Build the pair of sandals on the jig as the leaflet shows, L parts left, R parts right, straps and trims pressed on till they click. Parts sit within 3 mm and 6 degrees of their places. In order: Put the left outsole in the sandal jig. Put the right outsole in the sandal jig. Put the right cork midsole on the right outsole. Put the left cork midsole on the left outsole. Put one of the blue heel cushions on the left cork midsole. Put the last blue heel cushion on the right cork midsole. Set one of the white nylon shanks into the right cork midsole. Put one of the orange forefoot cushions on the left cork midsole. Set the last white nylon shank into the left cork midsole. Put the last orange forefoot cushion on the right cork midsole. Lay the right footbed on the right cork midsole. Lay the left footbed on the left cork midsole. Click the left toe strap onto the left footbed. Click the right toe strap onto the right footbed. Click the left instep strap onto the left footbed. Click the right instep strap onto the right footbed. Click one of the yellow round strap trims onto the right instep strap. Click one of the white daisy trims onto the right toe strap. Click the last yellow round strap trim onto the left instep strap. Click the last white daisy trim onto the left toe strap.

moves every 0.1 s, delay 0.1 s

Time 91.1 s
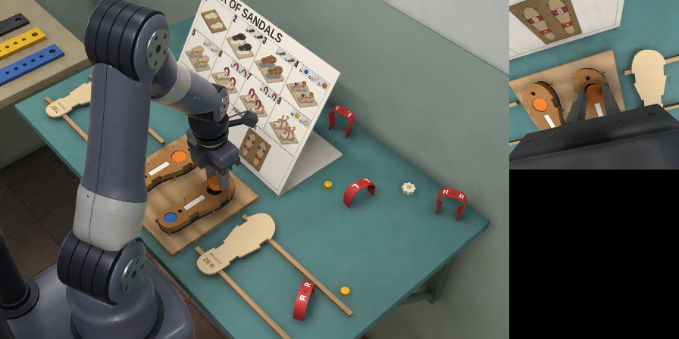C548 R478782492505600503566499425030e455653447

R499503501
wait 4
R500499499
hold
hold
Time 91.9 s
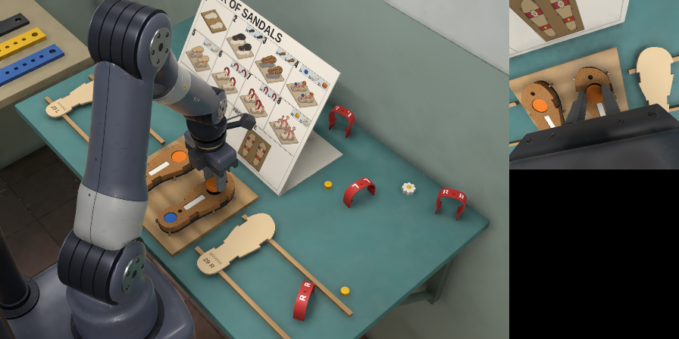C548 R477783493505600503566499425030e455654450

hold
R501502498500500501500
R501504498
R501504499
R500502500501499499500
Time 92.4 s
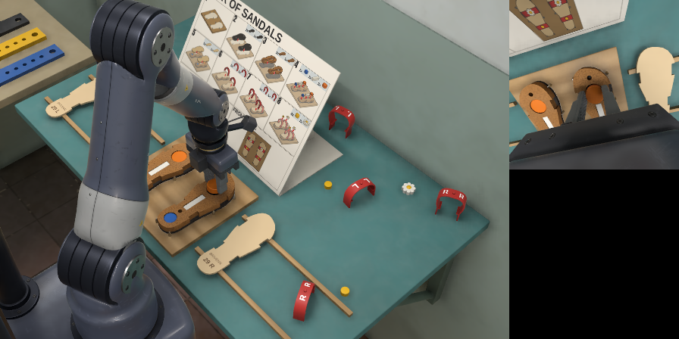C548 R477784493504600503566500425030e456654450

R500502500502499497500
R500502500504500496500
R500502499505501495500
R500501498505501495500
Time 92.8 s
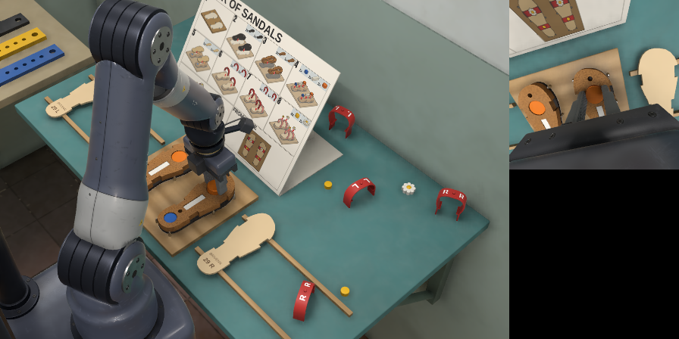C548 R477785493508599507566500425030e455655450

R499501499503500496500
R499500499
hold
hold
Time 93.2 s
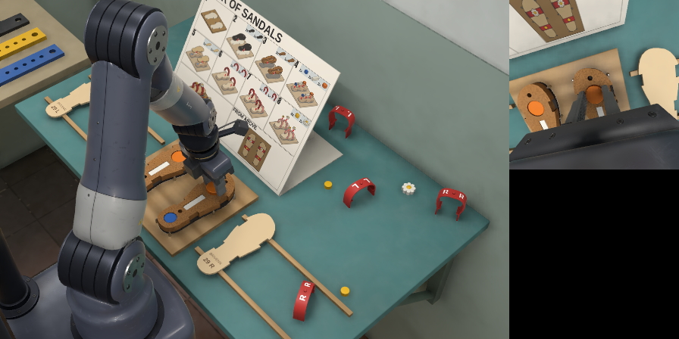C548 R477786493513599510566499425030e454654450

R501500499500500500511
hold
hold
R500499499
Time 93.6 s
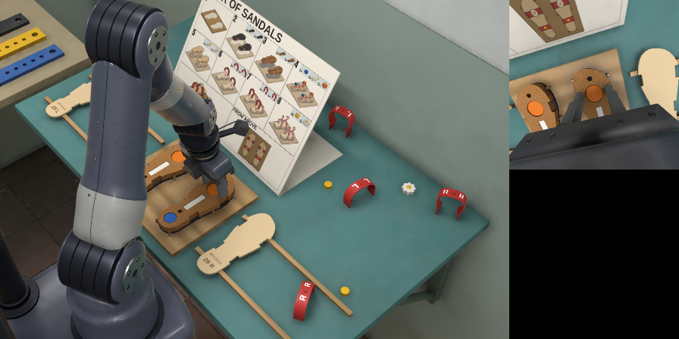C548 R477786493513599510566499425041e454654450

hold
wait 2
R500490499
R501481496500500501500
R504481478499500502500
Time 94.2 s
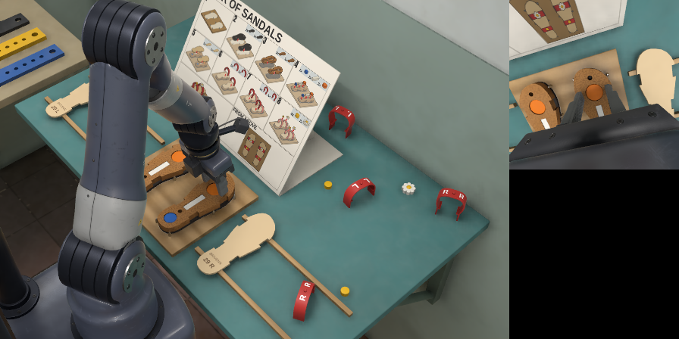C548 R477783493513599510566499425041e453653449

R508487457497500504509
R510497447496500505500
R510507445495501506500
R509515447495501506500
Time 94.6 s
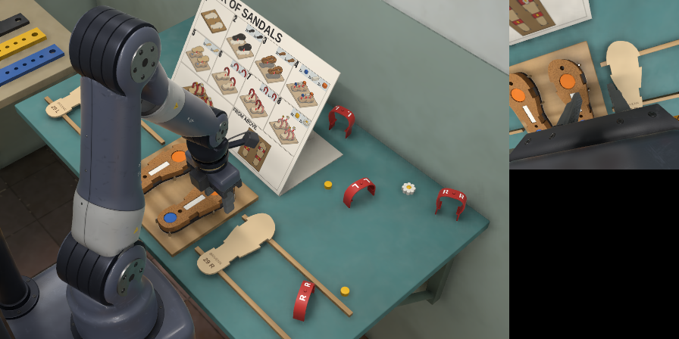C548 R481780472505600505566501425050e454649435

R508519450495500505500
R506517462496500503500
R504513477
R502507490498500500500
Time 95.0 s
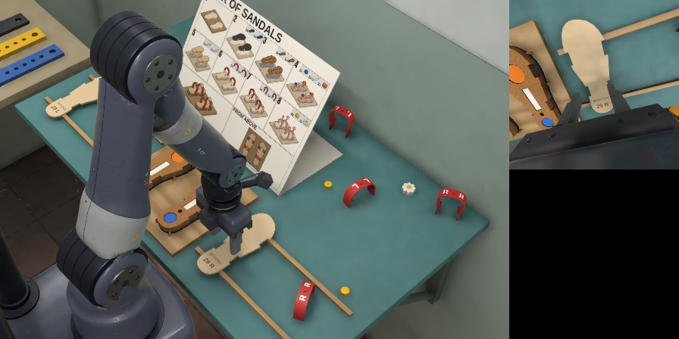C548 R483787456500600501565501424050e461650434

R501502497
R500500499500500500500
R500500499
hold
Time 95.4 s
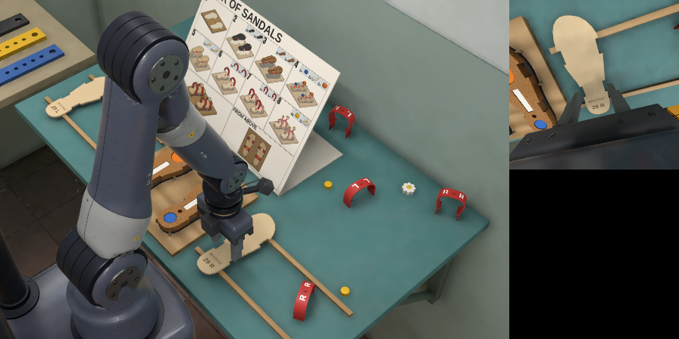C548 R483788455500600500565500424050e461650435

hold
R500505499
R499510499
R500511499
R500508500
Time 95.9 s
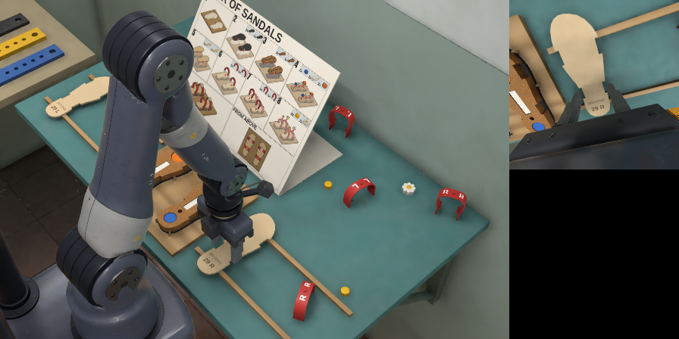C548 R483790455500600500565500424050e463652437

R500504500
hold
R500500499
R500500499499500500480
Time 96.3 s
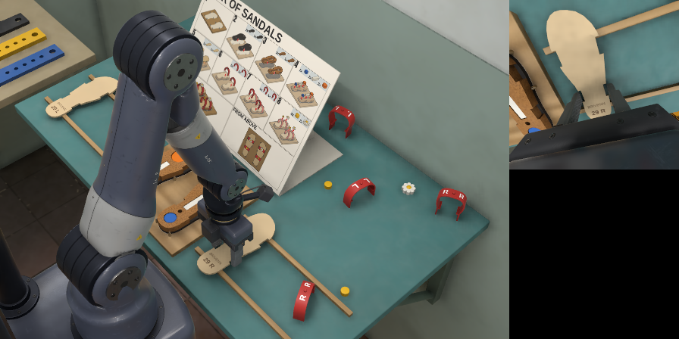C548 R483792455500600500565500424050e466653439

hold
hold
hold
hold
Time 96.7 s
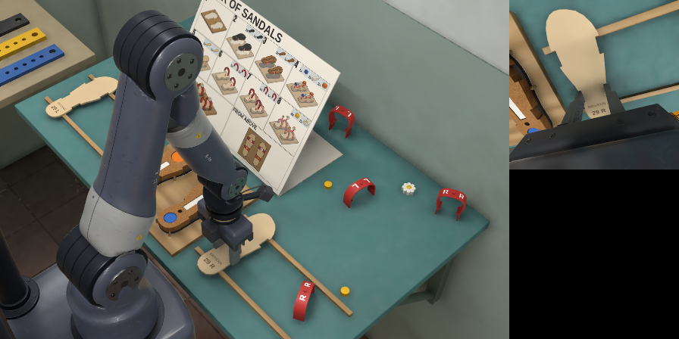C548 R483792455500600499565499424039e466653439

hold
R500491499
R498481502
R488476513
R477476525
R471479533
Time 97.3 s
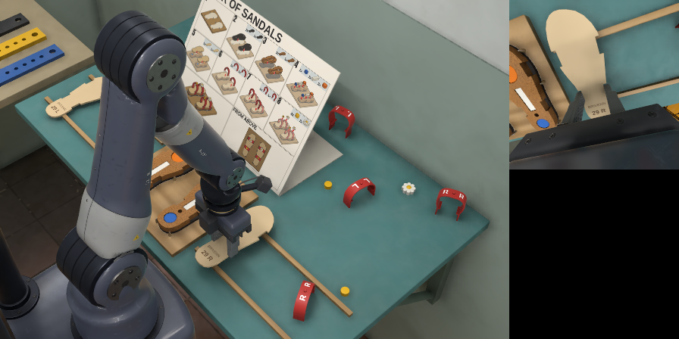C548 R480785459500600499565499424039e455649434

R469485535
R468493536
R469501535
R479509523
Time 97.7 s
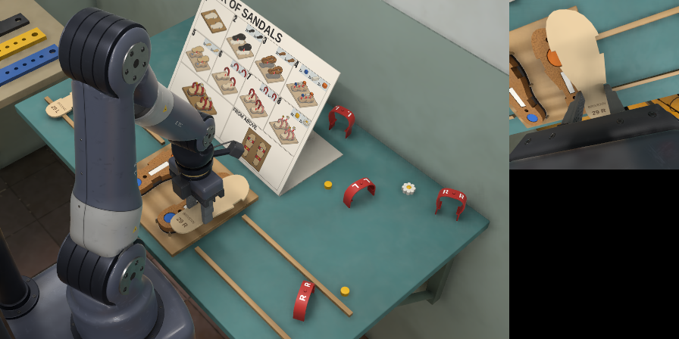C548 R468779472501600499565498424039e449648435

R489513512
R497509504
hold
hold
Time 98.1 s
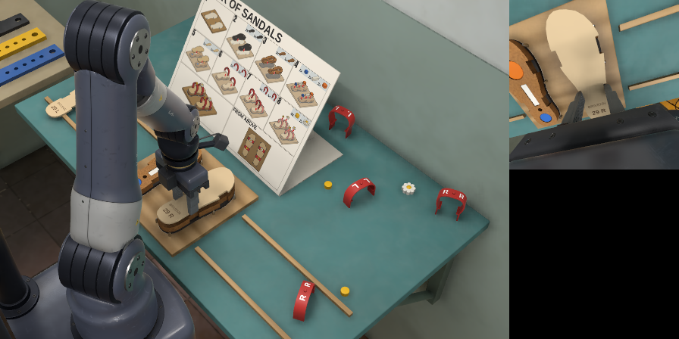C548 R463783479500600499565499424039e449650443

hold
R500501499500501500500
R500504500
R500505500
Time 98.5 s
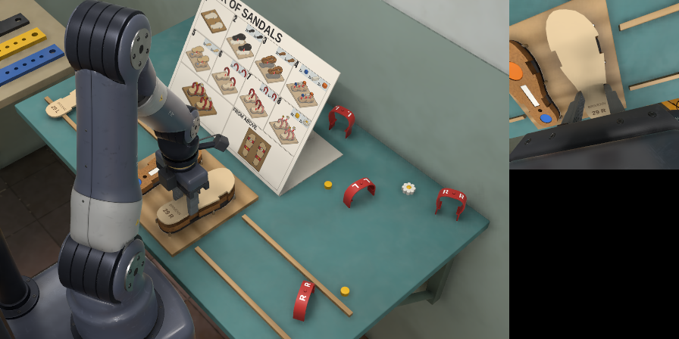C548 R462784479500600499565499424039e449651444

R501504500
R501503499
R500503499
hold
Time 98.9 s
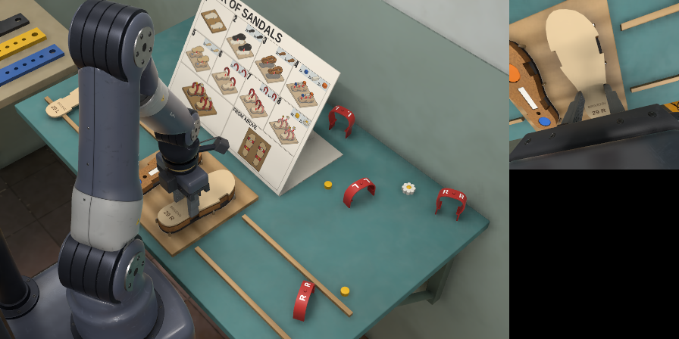C548 R463786479500600499565499424039e450651446

hold
hold
R500500499501500500510
R500500499501500500509
hold
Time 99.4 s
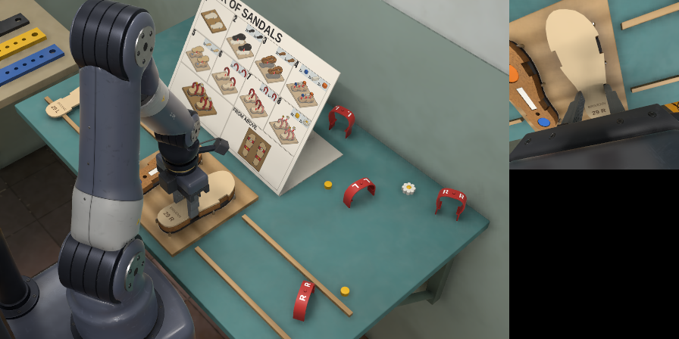C548 R462786479500600500565500424046e450651446

hold
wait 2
R501490500
R498481503
R483481519
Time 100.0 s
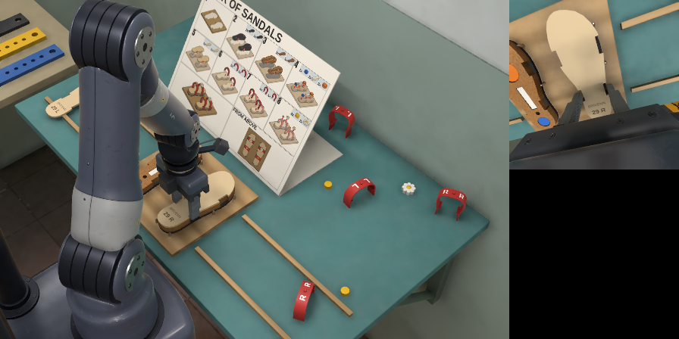C548 R463785479500600500565500424048e449651444

R466488537500500500503
R459494546
R457497548
R458499548
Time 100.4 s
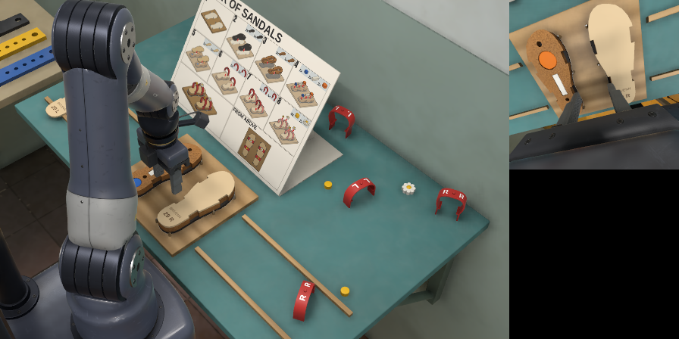C548 R451779493501600500565499424051e443651446

R458500547
R457502548
R458503547
R458504547
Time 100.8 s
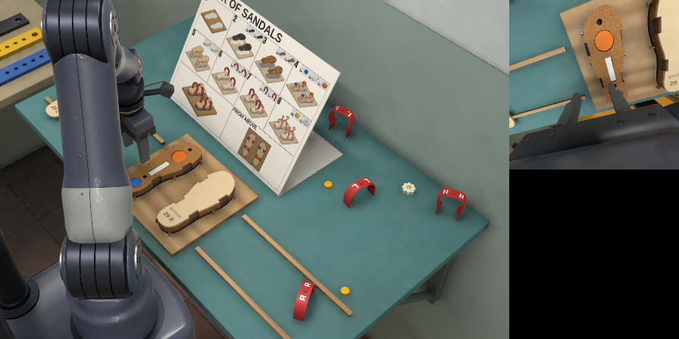C548 R433779514501600499565499424051e435657459

R458505547
R459506547
R460506546
R459507547501499501500
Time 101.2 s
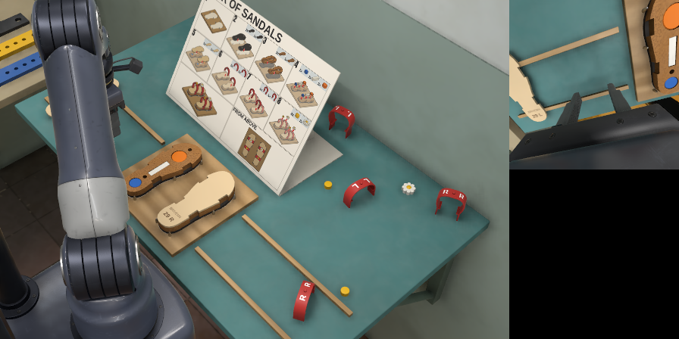C548 R415781535501600499565499424051e427667473

R458509547
R460510546
R462510544
R472508531
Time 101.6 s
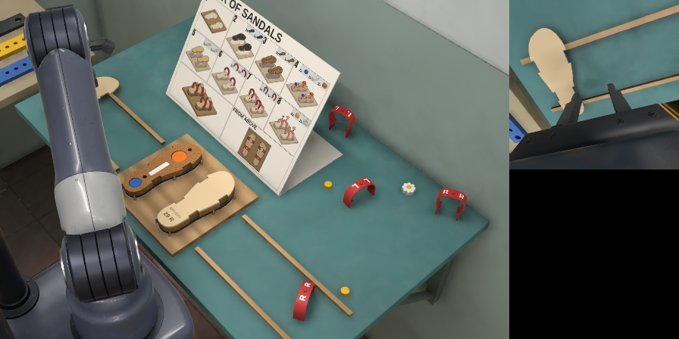C548 R397785556500600499565499424051e417685486

R484505518
R494502508
hold
hold
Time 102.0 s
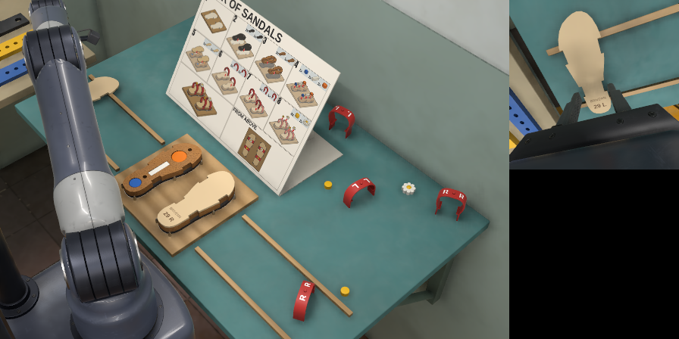C548 R389787566500600500565500424051e413697492

hold
R500504499
R500509499
R500511499
